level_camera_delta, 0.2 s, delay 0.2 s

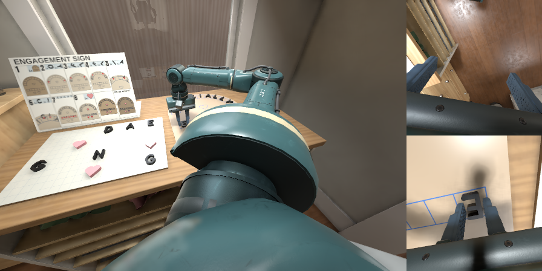R -91 357 519, 2 100 0, -95 2 -32, 28. L -386 60 -143, 0 100 0, -31 0 -95, 110. Base. Head -72 40. Camera 1196, 0 64 76, 100 0 0

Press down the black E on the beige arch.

R501491500500500500499 B500500500
